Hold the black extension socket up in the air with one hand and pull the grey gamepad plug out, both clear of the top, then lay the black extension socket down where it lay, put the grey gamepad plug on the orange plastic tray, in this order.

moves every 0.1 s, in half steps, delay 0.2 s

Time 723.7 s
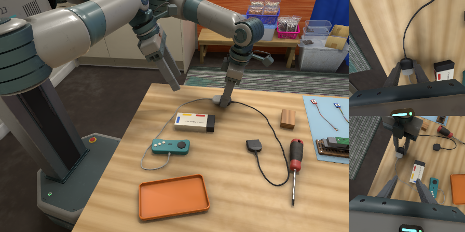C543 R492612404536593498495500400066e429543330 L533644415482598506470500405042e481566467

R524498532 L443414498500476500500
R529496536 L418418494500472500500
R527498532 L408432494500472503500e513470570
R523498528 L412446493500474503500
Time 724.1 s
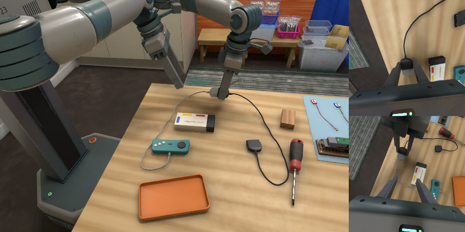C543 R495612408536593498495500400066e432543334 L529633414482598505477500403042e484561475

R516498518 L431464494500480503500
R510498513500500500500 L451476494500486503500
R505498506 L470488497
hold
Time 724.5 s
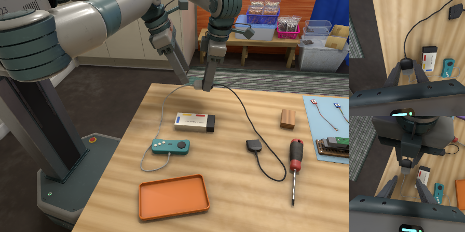C543 R500612413536593498495500400066e435543340 L515623413482598502492500400042e486556487

hold
hold
hold
hold
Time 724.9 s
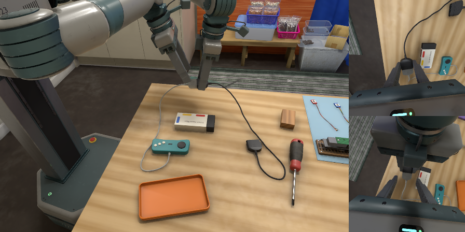C543 R501612414536593498495500400066e435543341 L511622413481598501495500400042e486556489

hold
R496498498 L500498497
hold
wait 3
R500504500
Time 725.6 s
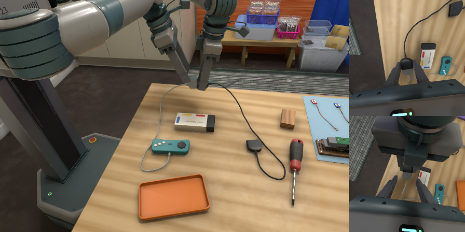C543 R500612413536593498495500400066e435543341 L512622413481598501495500400042e486556488

R504514499
R512528499
R516536498
R516536498
R512530499
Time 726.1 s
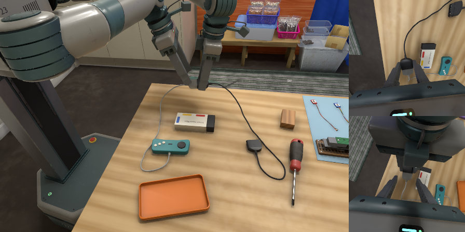C543 R501614413535593498495500400066e435545341 L512622413481598501495500400042e486556488

R507522500
R504514499
hold
hold
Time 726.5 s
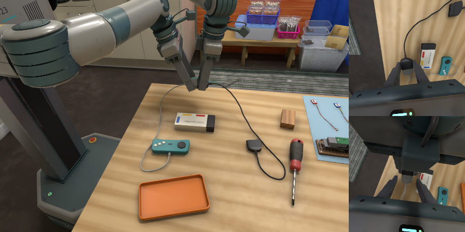C543 R504620413535594498495500400066e436548342 L512622413481598501495500400042e486556488

R497500500
R497498500500500500462
hold
hold
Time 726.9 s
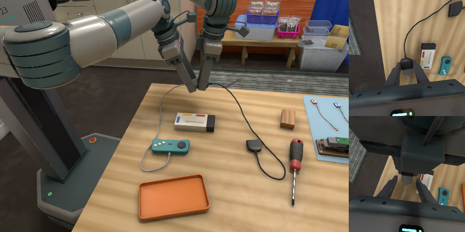C543 R505621413536593498495500400066e436549342 L512622413481598501495500400042e486556488

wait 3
R492498499
R484498499
R474498499
R466498501
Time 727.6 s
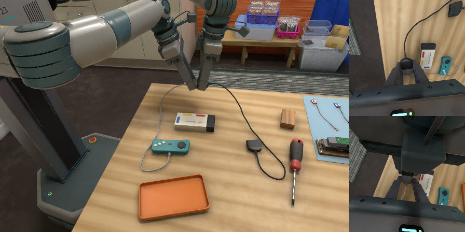C543 R504621413535594498495500400040e436549342 L512622413481598501495500400042e486556488

R457498502
R450498503
R452498503
R466498501
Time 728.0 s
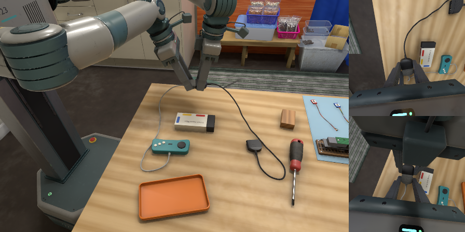C543 R501622413537593498495500400040e435549340 L511622412480598501495500400042e486556488

R478498501
hold
hold
R496498501
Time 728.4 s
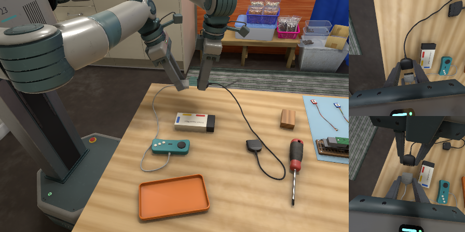C543 R494621413536593498495500400040e434549338 L512622413481598501495500400042e486556488

hold
hold
R498498487500504500500 L508504501500502500500
R498498471500508500500 L522510503500506500500
R498498444500518500500 L546524505500514500500
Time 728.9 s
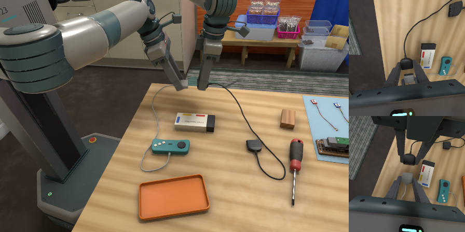C543 R494621413535594498495500400040e434548338 L512622413481598501495500400042e486556488

R498498417500526500500 L568536507500522497500
R497498392500536500500 L579550508500526497500
R496500378500540500500 L580556510500528497500
R496502371499544498500 L566560508500526497500
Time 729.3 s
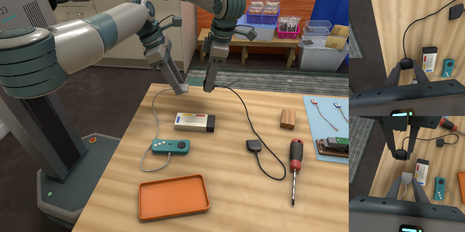C543 R494621406535594495486500401040e432548334 L519626413480598502488500401042e485558484

R494502369499544498500 L548562507500522497500
R493504370500544500500e457500442 L528556507500516497500
R493506370500544500500 L511548504e483528458
R494508372500544500500 L502534503500504497500e488518474
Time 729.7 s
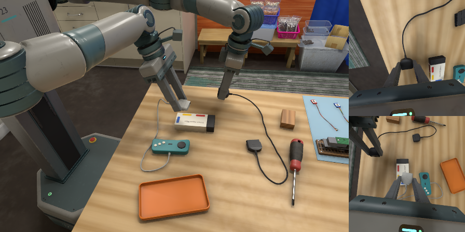C543 R494622384533593487462500407040e425549322 L531636414481598505473500404042e482563471

R496508371499544498500 L498520501e492506476
R494512372500544500500 L497512502e494506479
R494514372500544500500 L497504502500500500524e492504483
R494514372498544501500 Le494504485
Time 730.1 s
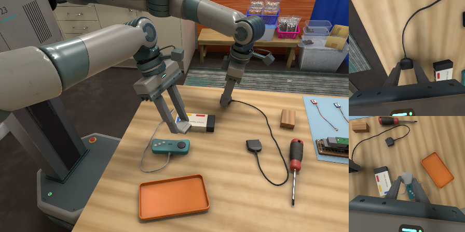C543 R493623362529593479440501420040e417548313 L533643415482598506470500405042e481566467

R494516375497542500500
R494514389497538500500
R494512405499534498500
R496508431499526498500
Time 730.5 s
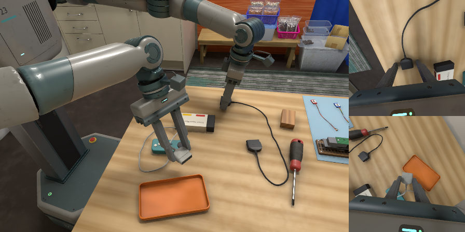C543 R492626340522594472421500438040e410550306 L533644415482598506469500405066e481566466

R497504452499518498500
R498502477
hold
R497498500
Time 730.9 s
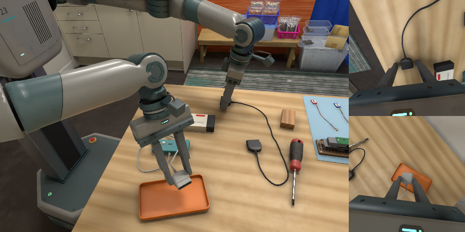C543 R491628326517593469412501453040e407552303 L533644415482598506470500405066e481566466

hold
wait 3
R501496504 L494498505
hold
L495498506
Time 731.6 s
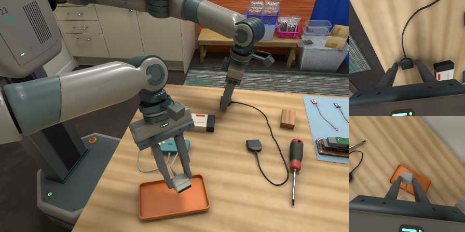C543 R491629324517593468411501454040e407552303 L533644415482598506470500405066e481566466

hold
hold
hold
R497510502 L497484502
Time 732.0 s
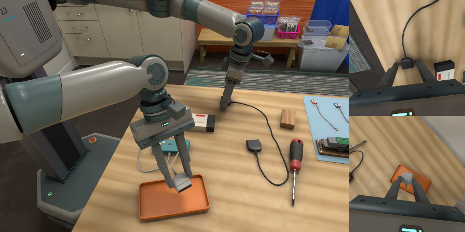C543 R491629325517593468411501454040e407552303 L533644415482598506470500405066e481566467

R497524502 L498466501
R497546502501500502500 L501434502
R497558502 L503408500
R497558502 L504396499
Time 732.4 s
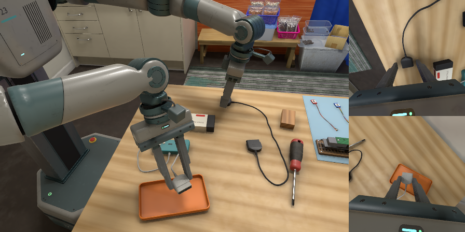C543 R491631325517593468411500454040e407553303 L533641415482598506470500405066e481565467

R497552502 L504398499
R498536501 L503420500
R498524501 L500442503
L498470504
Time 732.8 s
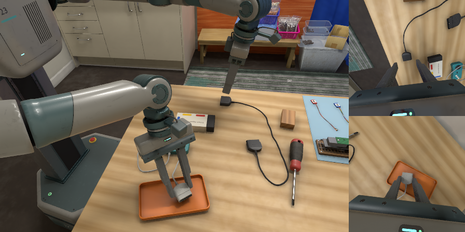C543 R491641325516594469411500454040e408558304 L535625414482598506470500405066e482557467

hold
R498500501
L495498504
hold
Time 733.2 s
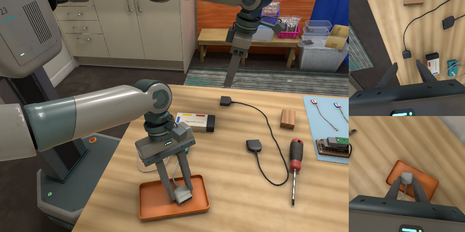C543 R491643325517593469411500454040e408560304 L535619414482598506469500405066e481553465

hold
R498500501500500500516
hold
hold
hold
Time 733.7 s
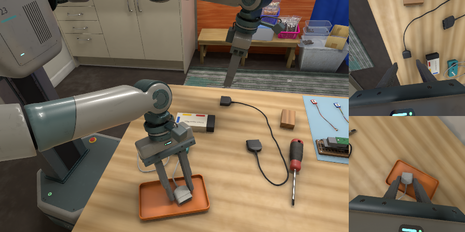C543 R491643325516594469411500454055e408560304 L535619414482598506470500405066e481553465

R497490502
R497476502
R500452503
R500420503
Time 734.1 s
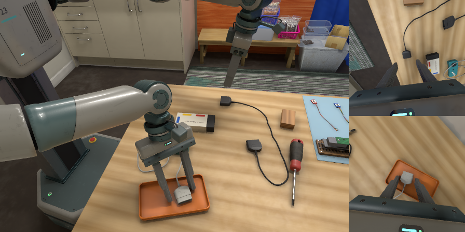C543 R491643325516594469411500454056e408560304 L535619414482598506470500405066e481553465

R500400503
R497392502
R498406501
R498430501
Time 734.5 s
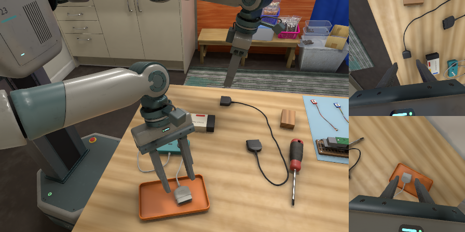C543 R491630325517593469411500454056e407554303 L535619414482598506470500405066e481553465

R498458501
R498478501
R498490501
hold
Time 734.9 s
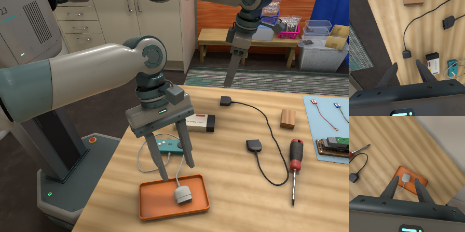C543 R491619325517594469411500454056e406548303 L535619414482598506470500405066e481553465

hold
hold
hold
hold
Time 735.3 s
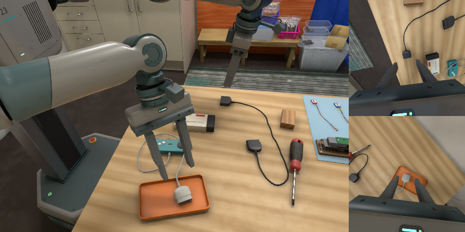C543 R491619325516594469411500454056e406547303 L535619414482598506470500405066e481553465

hold
hold
hold
hold
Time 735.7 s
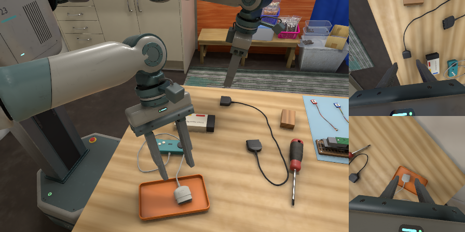C543 R491619325516594469411500454056e406547303 L535619414482598506470500405066e481553465

done
